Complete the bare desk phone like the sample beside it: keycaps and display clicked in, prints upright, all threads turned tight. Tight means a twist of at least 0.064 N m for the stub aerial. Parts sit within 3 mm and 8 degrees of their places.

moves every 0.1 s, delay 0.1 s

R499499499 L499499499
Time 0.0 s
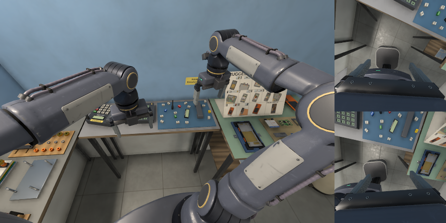C546 R544597360500600500594500535110e570538286 L471606327500600500594500535110e436535257

B505499500
B517495500
R500500500 L500500500 B533491500
B546488500
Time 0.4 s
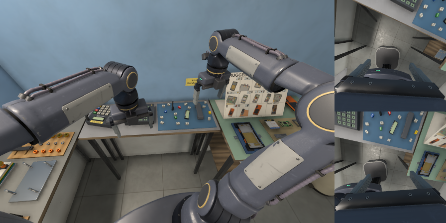C546 R544596361500600500594500535110e570538288 L471605327500600500594500535110e436535259

B551487500
B548487500
B538490501
R500498496 B520495501
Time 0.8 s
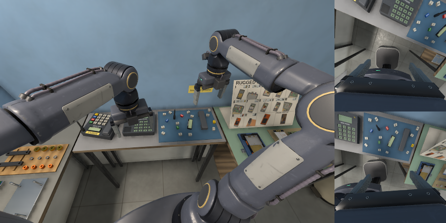C546 R544597360500600499594500535110e570538284 L471606326500600499594500535110e436535256

hold
hold
hold
L499501502
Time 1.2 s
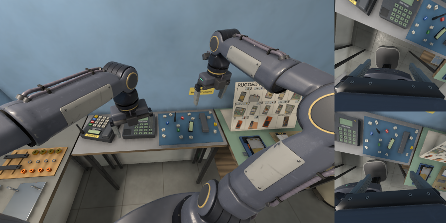C546 R545596360500600500594500535110e570538286 L471605327500600500594500535110e436535258

hold
hold
hold
hold
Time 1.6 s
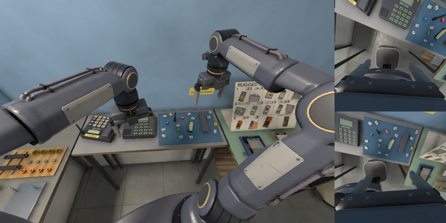C546 R544597360500600500594500535110e570538286 L471606327500600500594500535110e436535257

hold
hold
R501502499500501500460 L496499496
R504507500500502500460 L490499491
R511519503500506500460 L479500483
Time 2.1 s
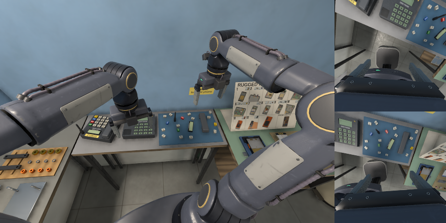C546 R545598360500600500594500534110e570538286 L469606325500600500594500535110e435535256

R517530507500509500500 L468500475
R522540509500512500460 L462499470
R526546510501514500460 L459499468
R527546511501514500460 L460500469
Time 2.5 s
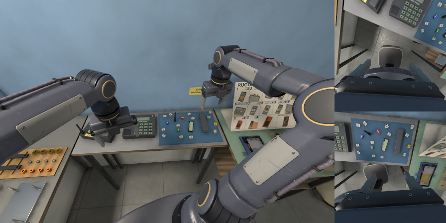C546 R554614364500600500598500518068e572540290 L455606315500600500594500535110e427534242

R528548511500514500460 L459500468
R527548511500514499472 L459499468
R527548511501514499500 L459499467
R526547511501514500500e516518522 L459499467
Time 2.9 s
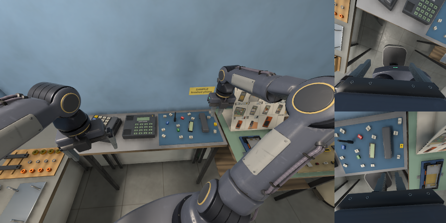C546 R566634369500600500600500498025e577545298 L438606302500600500594500535110e420535226

R525548510501513500500e517521523 L459500468
R519547508501510500500 L462500470
R512545505500506500500 L465500472
R506543502500503500500 L473499479
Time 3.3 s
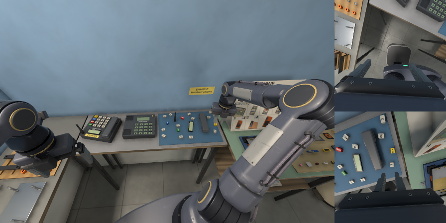C546 R574655373499600499599500483025e583554308 L422606289500600500594500535110e417539211

R502535500 L485499488
R500524499
R500512499
R500504499
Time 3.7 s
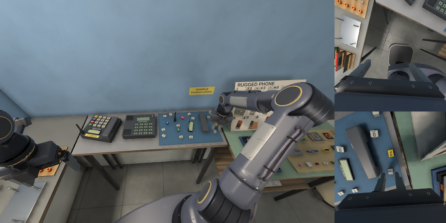C546 R574666373500600500598500482025e585559313 L418606286500600500594500535110e417540208

hold
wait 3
L499500498
R500498498 L499499498
hold
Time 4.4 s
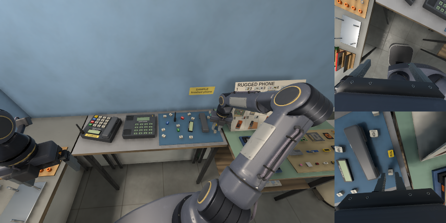C546 R574666373500600500598500482025e585559313 L418606286500600500594500535110e417540208

R499498498 L500499498
hold
hold
R501505500
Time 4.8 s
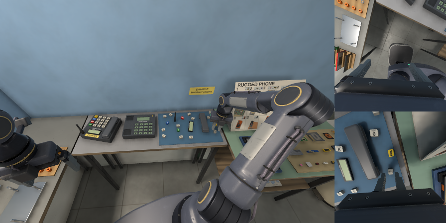C546 R574666373500600500598500482025e585559312 L418606286500600500594500535110e417540208

R501511500
R501513500
R500511500
R500507500501500499500
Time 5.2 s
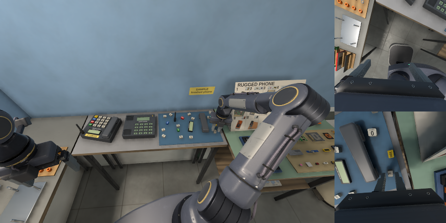C546 R575670374500600500598500482025e586562315 L418606286500600500594500535110e417540208

R500504499
hold
hold
hold
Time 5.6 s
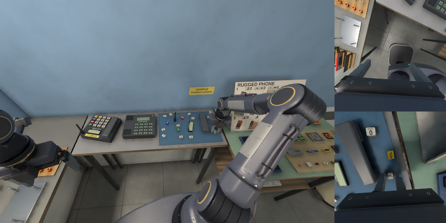C546 R575672374500600500598500482025e585562315 L418606286500600500594500535110e417540208

R500499499500501500475
hold
hold
hold
hold
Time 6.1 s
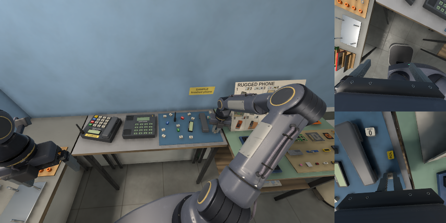C546 R575672374500600500598500481014e585562315 L418606286500600500594500535110e417540208

hold
R499495499
R499489499
R490477500500503500500e497491492
R477464501500508500500
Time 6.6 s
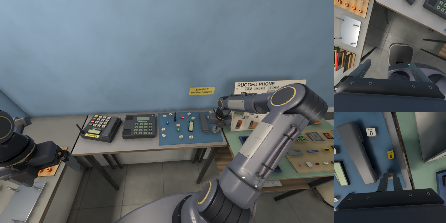C546 R574669374500600500598500481014e585560314 L418606286500600500594500535110e417540208

R459463503500515500500
R441474504500521500500
R431487505500524500500
R429495506500525501500
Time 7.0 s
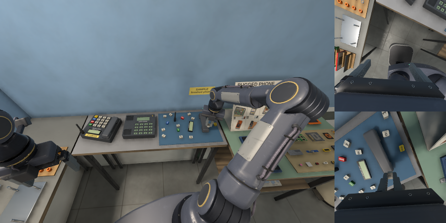C546 R555657376501600500591499458014e575555315 L418606286500600500594500535110e417540208

R429498506500526501500
R427500506500527501500e468507525
R428499506501527500500e465509525
R427499506501527500500
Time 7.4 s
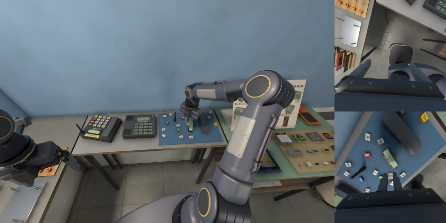C546 R525657378500600500569500428014e561557326 L418606286500600500594500535110e417540208

R429499506500526500500
R429500506500526501500
R427500506501527501500
R428499506501527500500e448517514
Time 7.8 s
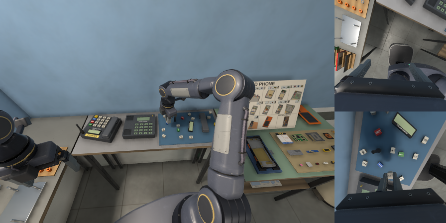C546 R495657381500600500538500407014e541562334 L418606286500600500594500535110e417540208

R436499505500524500500
R451499504500518501500
R468500502501512501500
R486499501
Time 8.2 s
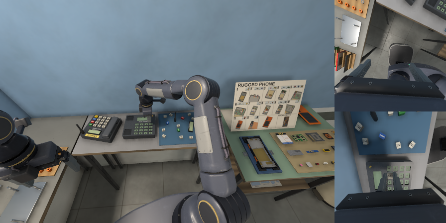C546 R470657384500600500508500400014e525568337 L418606286500600500594500535110e417540208

R497501500500502500500
R501505500
R501507499500500500500
hold
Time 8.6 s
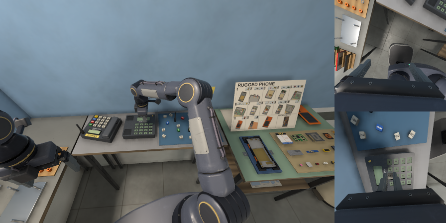C546 R468658384500600500504500400014e523569337 L418606286500600500594500535110e417540208

hold
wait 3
R501499500
R502499500
R502500500
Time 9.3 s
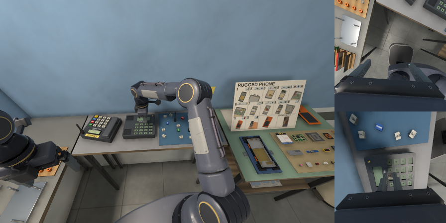C546 R468659384500600500504500400014e523569337 L418606286500600500594500535110e417540208

hold
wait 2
R501505499
R501510499
R501512499
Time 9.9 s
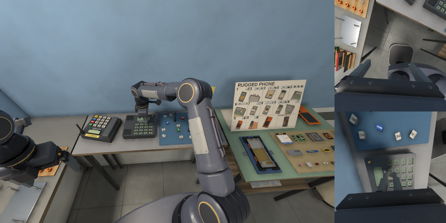C546 R468660384500600500504500400014e523570338 L418606286500600500594500535110e417540208

R501509499
R501507499
R501505499
R501503499
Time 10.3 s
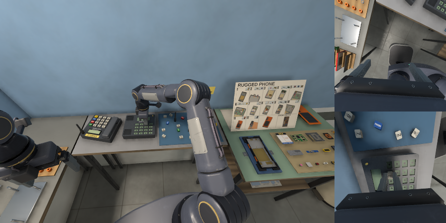C546 R469664384500600500504500400014e523572338 L418606286500600500594500535110e417540208

R501502499
hold
hold
hold
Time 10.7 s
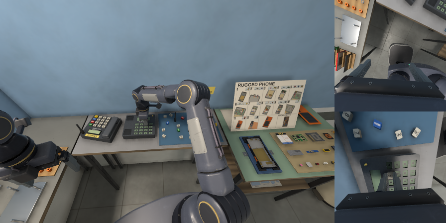C546 R469665384500600500504500400014e523572339 L418606286500600500594500535110e417540208

R501503500
R501506500
R501510500
R501512500
R501510500
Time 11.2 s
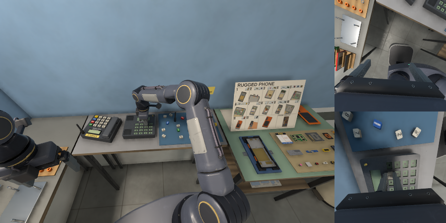C546 R468666385500600500504500400014e522573340 L418606286500600500594500535110e417540209

R501505500
R501501500
R501498500
hold
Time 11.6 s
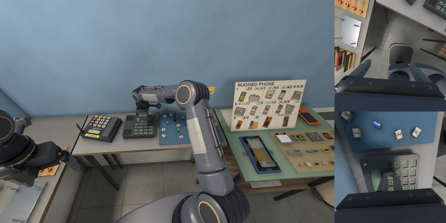C546 R468665384500600500504500400014e522572339 L418606286500600500594500535110e417540208

R501497500
hold
hold
R501499499
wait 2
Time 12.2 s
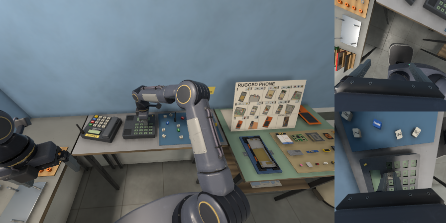C546 R469666384500600500504500400014e522572338 L418606286500600500594500535110e417540208

hold
hold
hold
hold
hold
R501499499500500500511
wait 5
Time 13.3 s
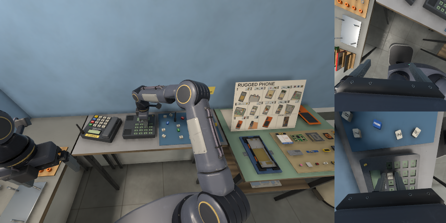C546 R469665384500600500504500400025e522572338 L418606286500600500594500535110e417540208

R500498500
R501493500
R505484500500498500500
R515469503500494500500
R528461507500489499500
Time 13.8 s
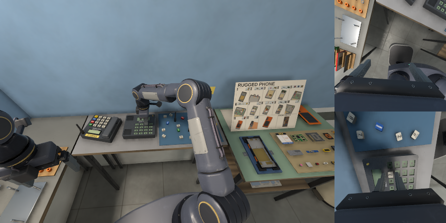C546 R471659385500600500508500400025e525569337 L418606286500600500594500535110e417540208

R546465512501483498500
R558477514501478498500
R566488517500476498500e542493497
R567496518500475497500e541499499
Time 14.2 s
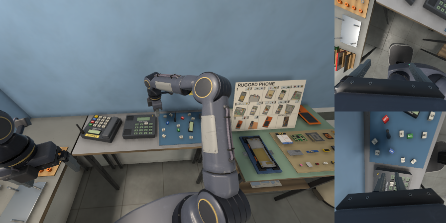C546 R493648391503600502537501407025e540562334 L418606286500600500594500535110e417540208

R567500518501474497500
R567499518502474498500
R566499517502474498500
R565499517501474498500
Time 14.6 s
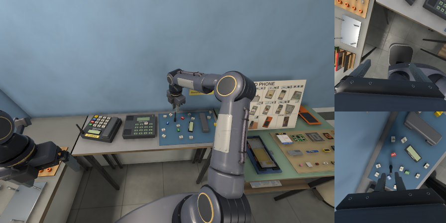C546 R521648398504600505568501427025e555562332 L418606286500600500594500535110e417540208

R567500518502474498500
R565499518502474498500e532508495
R567499519503474498500e532511496
R565500518502474499500e529514497
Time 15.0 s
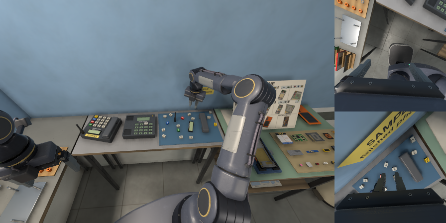C546 R548648406504599509590500456025e568565330 L418606286500600500594500535110e417540208

R565501518502474499500e527516499
R558505516502476499500e524519501
R545517512502482499500e520521503
R531528508502487499500
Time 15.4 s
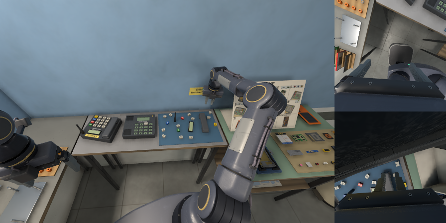C546 R572652413501599513599500488025e579573330 L418606286500600500594500535110e417540208

R515534504
R505534501501498500500
R500525499
R500512498
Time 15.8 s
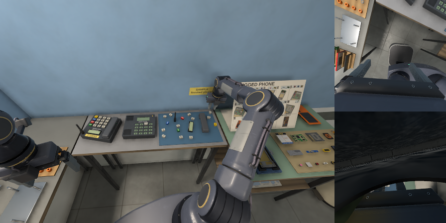C546 R577665414500599514600500494025e581580333 L418606286500600500594500535110e417540208

R499504498
hold
hold
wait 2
R499498499
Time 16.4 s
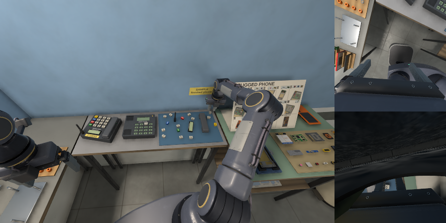C546 R577666414501599514600500494025e581580333 L418606286500600500594500535110e417540208

R498498499
hold
hold
R500500499
R501505499
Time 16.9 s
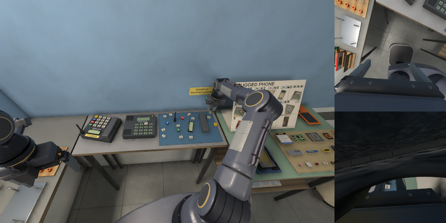C546 R576666414501599514600500494025e581580333 L418606286500600500594500535110e417540208

R501510500
R501512500
R500511499
R500508499
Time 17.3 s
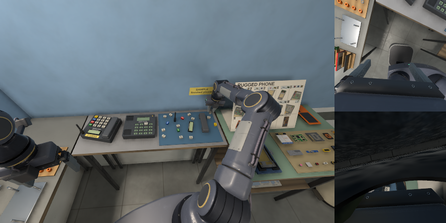C546 R576671415501599514600500494025e581582334 L418606286500600500594500535110e417540208

R499504499
hold
hold
hold
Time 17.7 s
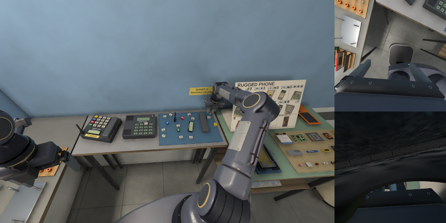C546 R576673415501599514600500494025e581583334 L418606286500600500594500535110e417540208

R500499499500500500475
hold
hold
hold
hold
